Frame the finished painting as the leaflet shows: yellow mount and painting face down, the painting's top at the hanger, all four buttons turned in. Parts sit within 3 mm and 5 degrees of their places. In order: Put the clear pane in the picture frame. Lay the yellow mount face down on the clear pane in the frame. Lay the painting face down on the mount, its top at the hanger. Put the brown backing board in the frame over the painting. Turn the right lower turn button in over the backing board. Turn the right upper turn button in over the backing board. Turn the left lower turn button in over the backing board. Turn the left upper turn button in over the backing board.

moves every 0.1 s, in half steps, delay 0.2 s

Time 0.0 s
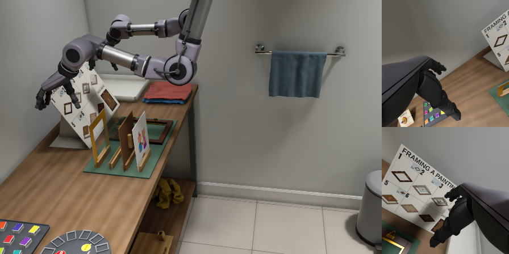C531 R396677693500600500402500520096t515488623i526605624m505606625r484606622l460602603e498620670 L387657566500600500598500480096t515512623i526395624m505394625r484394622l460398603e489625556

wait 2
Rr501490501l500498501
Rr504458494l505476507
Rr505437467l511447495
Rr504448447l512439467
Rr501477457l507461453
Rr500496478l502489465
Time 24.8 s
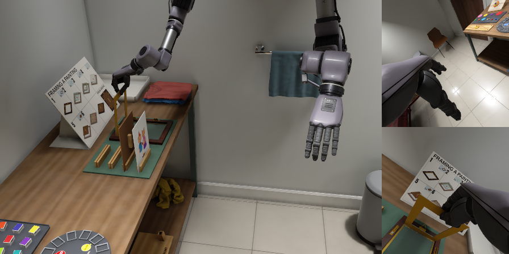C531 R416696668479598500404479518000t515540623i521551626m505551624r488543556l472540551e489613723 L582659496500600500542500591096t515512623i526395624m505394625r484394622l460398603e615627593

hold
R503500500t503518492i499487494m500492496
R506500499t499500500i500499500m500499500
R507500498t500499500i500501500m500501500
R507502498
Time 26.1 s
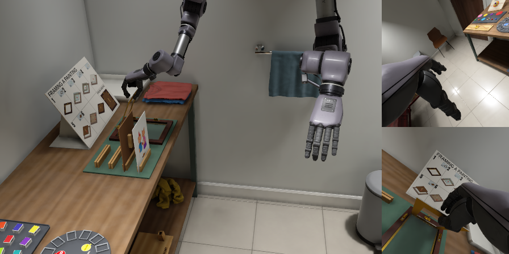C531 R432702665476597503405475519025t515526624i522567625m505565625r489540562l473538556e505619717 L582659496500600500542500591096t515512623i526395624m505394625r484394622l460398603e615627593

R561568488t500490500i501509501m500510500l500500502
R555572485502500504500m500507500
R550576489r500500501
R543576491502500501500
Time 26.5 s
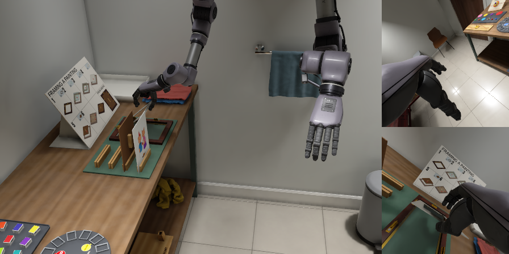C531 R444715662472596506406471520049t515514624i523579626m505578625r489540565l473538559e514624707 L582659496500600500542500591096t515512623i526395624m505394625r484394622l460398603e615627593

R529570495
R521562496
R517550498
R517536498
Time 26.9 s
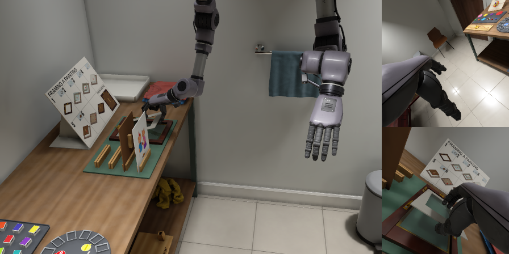C531 R451730661471595506407470520051t515513624i523579626m505579625r489540566l473538559e513628696 L582659496500600500542500591096t515512623i526395624m505394625r484394622l460398603e615627593

R517516495
R517496495
R515472497
R513458500
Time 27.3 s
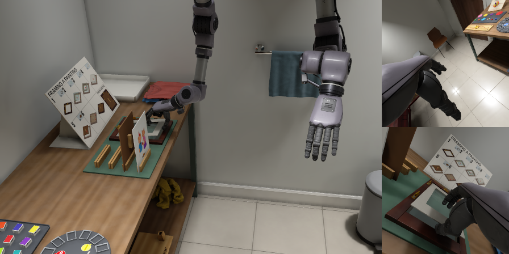C531 R455734660471596506406471520051t515513624i523579626m505579625r489540566l473538559e513629692 L582659496500600500542500591096t515512623i526395624m505394625r484394622l460398603e615627593

R508458499t500501500
R503468500
R500480500
hold
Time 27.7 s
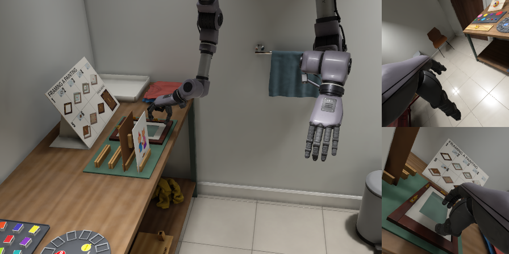C531 R457726660472596506406471520051t515514624i523579626m505579625r489540566l473538559e519626698 L582659496500600500542500591096t515512623i526395624m505394625r484394622l460398603e615627593

hold
hold
R500494497500490497500t500504500i500496500m500496500
R500484497502478494500t500507500i500495500m500495500
R501470498504458488500t500505500i500495500m500495500
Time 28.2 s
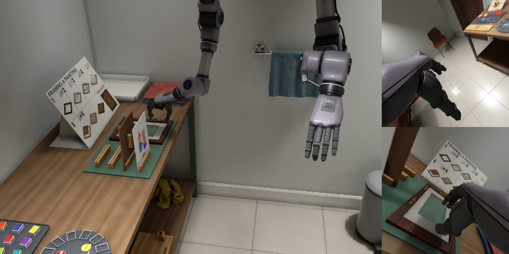C531 R457725660472596506406471519050t515514624i523579626m505579625r489540566l473538559e519626700 L582659496500600500542500591096t515512623i526395624m505394625r484394622l460398603e615627593

R503462497505442481500t500504500i499494500m500495500
R503454497505432478500t500503500i499494500m500495500
R502452494505428478500t500503500m500496500
R502452491505428478500t500504500
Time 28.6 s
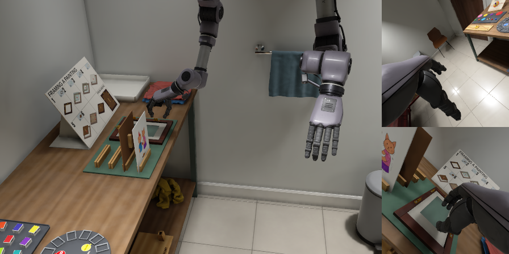C531 R458719659481598502403481487037t515520624i523572626m505573625r489540566l473538559e518619714 L582659496500600500542500591096t515512623i526395624m505394625r484394622l460398603e615627593

R502456491506432479500t500505499i500497499m500497499r500500499
R502458488504438485500t500501500i500500499m500499500r500501500
R503464487502444491500i500501500m500501500r500501500
R501464486504446495500t500499501m500501501r500500501
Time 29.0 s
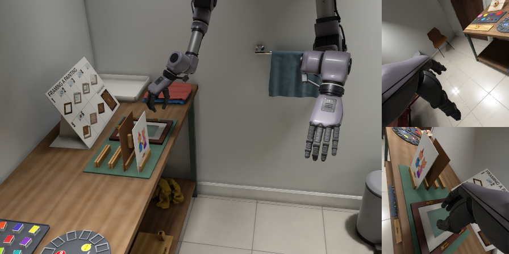C531 R459709657495600500419496441028t515525624i522568625m505569625r489540566l473538559e512611727 L582659496500600500542500591096t515512623i526395624m505394625r484394622l460398603e615627593

R500464484504444498500
R502462481503438500500
R502460478502434501500
R504456475503428503500
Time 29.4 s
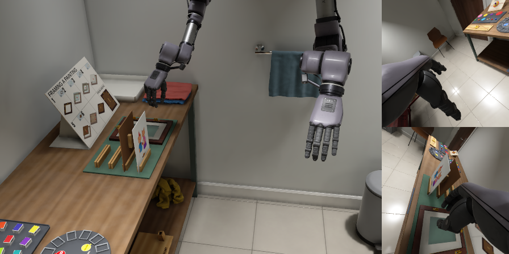C531 R459701654498600500449499414031t515524625i523570625m505570626r489540567l473538559e505606732 L582659496500600500542500591096t515512623i526395624m505394625r484394622l460398603e615627593

R503456471503424503500
R499458466504420501500
R492466462504422501500
R486476453504422501500
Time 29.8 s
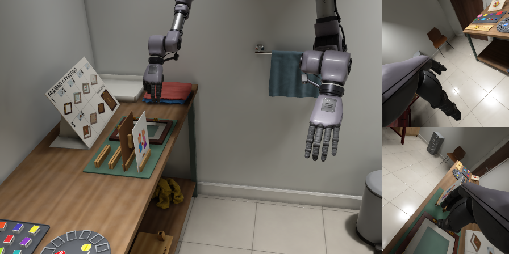C531 R459692648496600501498500400031t515524625i523570625m505569626r489540567l473538559e486600734 L582659496500600500542500591096t515512623i526395624m505394625r484394622l460398603e615627593

R480484448506422499500
R478488444507422501500
R475490439507426501500
R474494430506432499500
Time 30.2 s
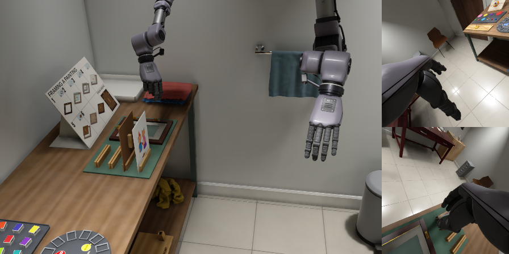C531 R457688639494600501552504415031t515524625i523570625m505569626r489540567l473538559e468604723 L582659496500600500542500591096t515512623i526395624m505394625r484394622l460398603e615627593

R470498419506440499500
R467504410504448501500
R470508404504456501500
R470508404506458499500
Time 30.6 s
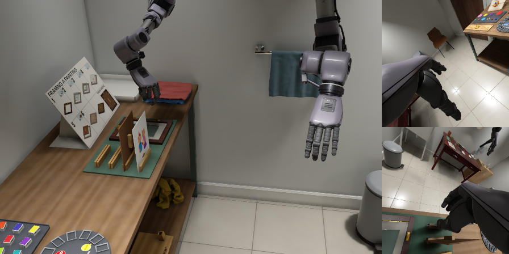C531 R451686624493600501585507448030t515524625i523570625m505569626r489540567l473538559e468619699 L582659496500600500542500591096t515512623i526395624m505394625r484394622l460398603e615627593

R474506415506464499500
R482502439503474500500
R490502464503484500500
R496502486
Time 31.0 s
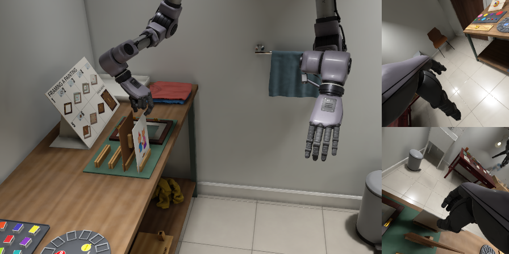C531 R446688605493600501596507474030t515524625i523570625m505569626r489540567l473538559e470626670 L582659496500600500542500591096t515512623i526395624m505394625r484394622l460398603e615627593

hold
hold
R500500500
R501504498t500505500i500496500m500496500
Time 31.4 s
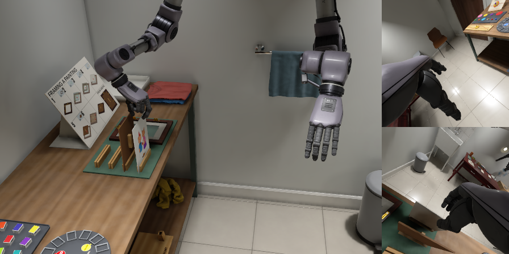C531 R445688602493600502597507479030t515524625i523570625m505569626r489540567l473538559e470626666 L582659496500600500542500591096t515512623i526395624m505394625r484394622l460398603e615627593

R501514498t500507500i499495500m500494500
R500526500i499494500m500494500
R500536500t500506500i499494500m500494500
R500538500t500505500i499494500m500494500
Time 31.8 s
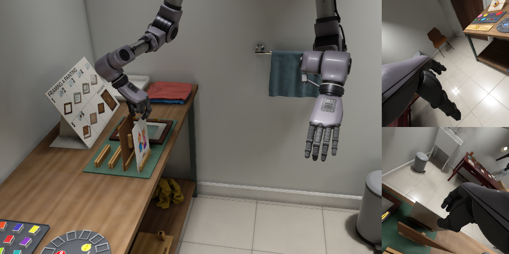C531 R445690602493600502597507479021t515529625i522566626m505565626r489540567l473538559e471626665 L582659496500600500542500591096t515512623i526395624m505394625r484394622l460398603e615627593

R500530500t500505500i499494500m500494500
R498518499t500506500i499494500m500494500
Rt500506500i499494500m500494500
R500502500t500506499i499494499m500494499
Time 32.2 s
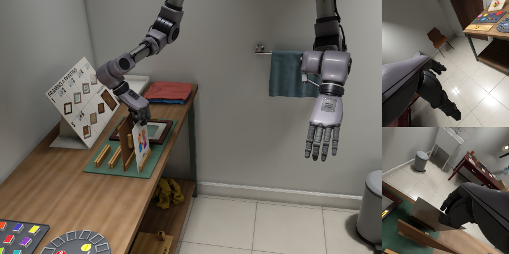C531 R445697602493600502597507479008t515535625i521559626m505558626r489540567l473538559e472626662 L582659496500600500542500591096t515512623i526395624m505394625r484394622l460398603e615627593

Rt500503499i500497499m500498499
Rt501515494i499492497m500492496r500500498l500500499
Rt503529486i499486494m500486492r500500497l500500498
Rt506539478i498480490m500481488
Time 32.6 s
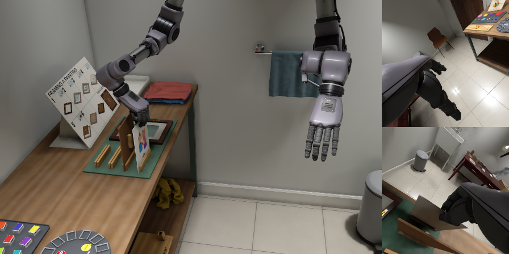C531 R445697602493600502597507479000t515540624i521553625m505553625r489540566l473538559e472626662 L582659496500600500542500591096t515512623i526395624m505394625r484394622l460398603e615627593

Rr500500497l500500498
Rt506536479r500500497l500500498
Rl500500498
Rr500500497l500500498
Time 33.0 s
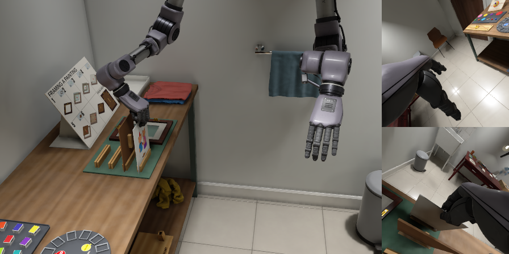C531 R445697602493600502597507479000t515542624i521552625m505553625r489540562l473538556e472626662 L582659496500600500542500591096t515512623i526395624m505394625r484394622l460398603e615627593

R500496500
R500486500r500501497l500501498
R500474503499500502500
R501460506
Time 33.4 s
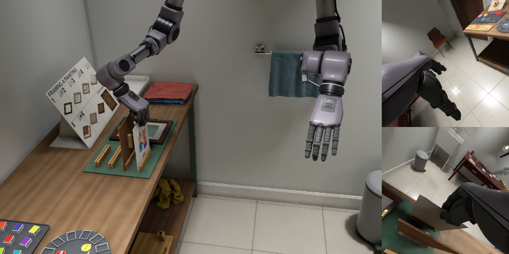C531 R445696602493600502597507479000t514542624i521553625m505553625r489540559l473538554e472626663 L582659496500600500542500591096t515512623i526395624m505394625r484394622l460398603e615627593

R504456521t507536479r500501498l500501498
R509464546
R515478574
R521490599
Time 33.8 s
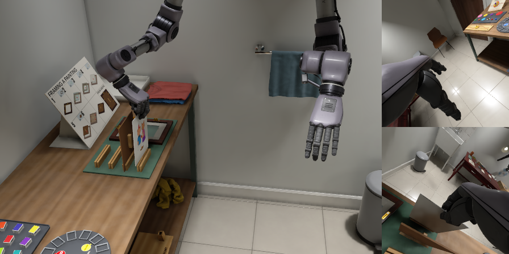C531 R446688606492600501597508479000t515542624i521553625m505552625r488542557l472539552e471626672 L582659496500600500542500591096t515512623i526395624m505394625r484394622l460398603e615627593

R523498608500500497500
R523500611500502497500
R524500601498510499500
R522500582498522499500
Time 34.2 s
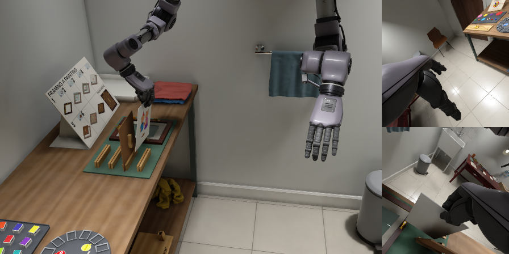C531 R450687628493600501597507478000t515542623i521553625m505552625r488542556l472539551e467619698 L582659496500600500542500591096t515512623i526395624m505394625r484394622l460398603e615627593

R520500558497540497500i498479490r500501499l500501499
R516500531497558497500
R515498517495568496500
R515498510494572498500
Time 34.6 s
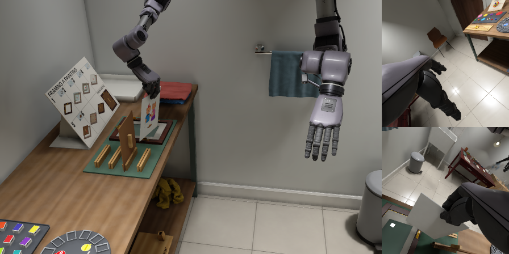C531 R455687641494600502588506453000t515542623i521553625m505552625r488543556l472540551e462605717 L582659496500600500542500591096t515512623i526395624m505394625r484394622l460398603e615627593

R512500510496574499500
R510500510496574499500
R497500513495576496500
R482500516497576495500
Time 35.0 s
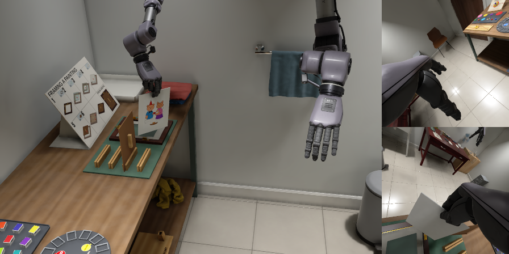C531 R457687643496600501552503415000t515542623i521553625m505552625r488543555l472540551e465596728 L582659496500600500542500591096t515512623i526395624m505394625r484394622l460398603e615627593

R466502516498576493500
R458502517499574494500
R451504520501576493500t507535480i498478488m500482489
R452504521501576493500
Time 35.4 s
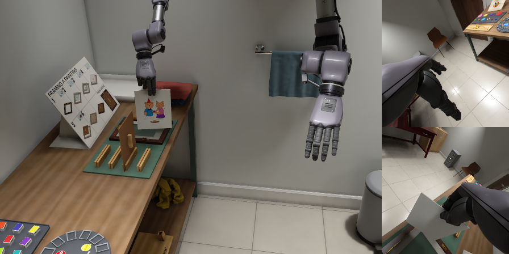C531 R452686647502600501501501400000t515543623i521553625m505552625r488543555l472540551e471593734 L582659496500600500542500591096t515512623i526395624m505394625r484394622l460398603e615627593

R451506520502574491500
R451510520507572488500
R449514518514570483500
R449518515520568478500
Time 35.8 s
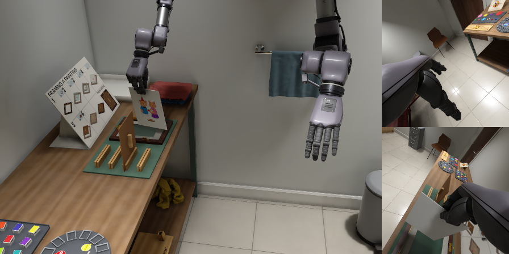C531 R443687651511599499451505413000t515542624i521553625m505552625r488543555l472540551e475594736 L582659496500600500542500591096t515512623i526395624m505394625r484394622l460398603e615627593

R448522517524568473500
R448522517524566470500
R449522518524564470500
R452522518523560472500
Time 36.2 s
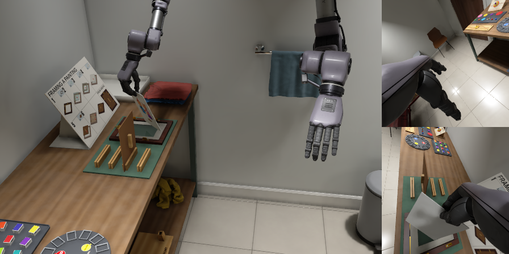C531 R433691655531595504420529448000t515542624i521553625m505552625r488543555l472540551e468597730 L582659496500600500542500591096t515512623i526395624m505394625r484394622l460398603e615627593

R459518516520552475500
R470512512515538481500
R482506506509522489500
hold
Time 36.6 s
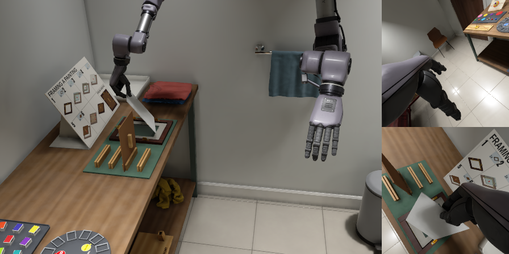C531 R425695658549587501414548484000t515542624i521553625m505552625r488543555l472540551e462600723 L582659496500600500542500591096t515512623i526395624m505394625r484394622l460398603e615627593

R499502502
hold
hold
R503506500
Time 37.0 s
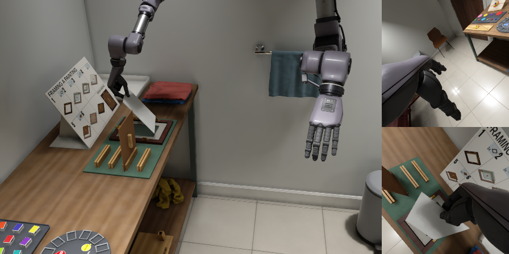C531 R425695658551586501414551489000t515542624i521553625m505552625r488543555l472540551e461600722 L582659496500600500542500591096t515512623i526395624m505394625r484394622l460398603e615627593

R504512501500498500500
R506522499499496502500
R504528501497494503500
R504530501
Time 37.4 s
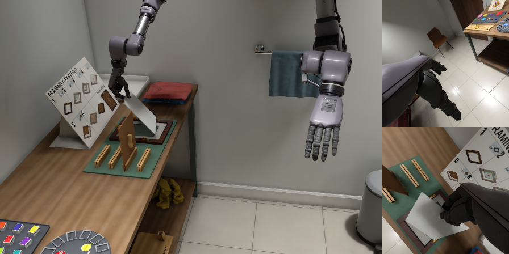C531 R425698658550586501414550488000t515542624i521553625m505552625r488543555l472540551e463603721 L582659496500600500542500591096t515512623i526395624m505394625r484394622l460398603e615627593

R503526503
R503520503500502500500
R509516508500508500500
R513508513502516501500
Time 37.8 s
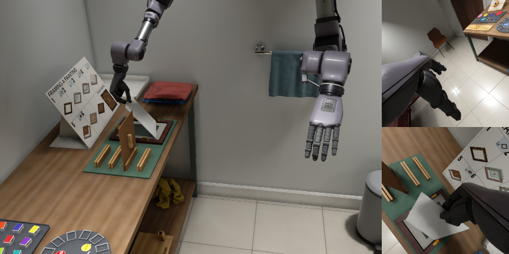C531 R426703659550587501414549486000t515542624i521553625m505552625r488543555l472540551e467607719 L582659496500600500542500591096t515512623i526395624m505394625r484394622l460398603e615627593

R516504518502520501500
R521502519500522500500
R522500518500522500500
R520500516500520500500
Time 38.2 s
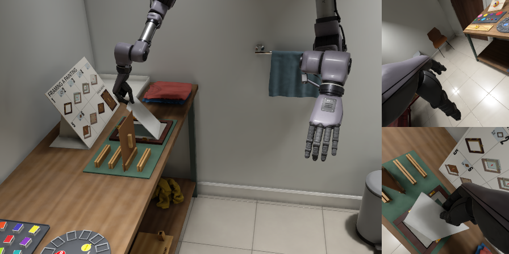C531 R429705662549587495413549498000t515542624i521553625m505552625r488543555l472540551e470607721 L582659496500600500542500591096t515512623i526395624m505394625r484394622l460398603e615627593

R519500515500518500500
R514500511500514500500
R509500508500510500500
R505500504
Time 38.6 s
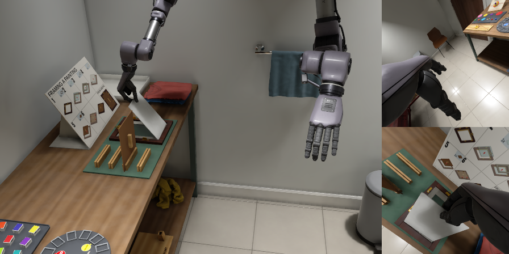C531 R433705664548587489413549509000t515542624i521553625m505552625r488543555l472540551e473605724 L582659496500600500542500591096t515512623i526395624m505394625r484394622l460398603e615627593

hold
R501500498500500500500
hold
R500502500t504527487i499483492m500487493
R497502500t501510497i500494498m500495498
R497504500t500499500i500501500m500501500
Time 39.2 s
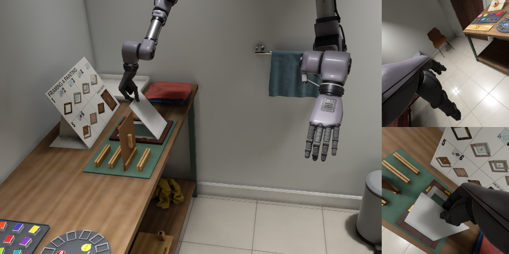C531 R434705665548587488413549511000t515542624i521553625m505552625r488543555l472540551e473605725 L582659496500600500542500591096t515512623i526395624m505394625r484394622l460398603e615627593

R496504502
R494506501t500500499
R492508501500502503500t500500499i500500499m500500499
R487512503503502505500t500498500i500503500m500503500
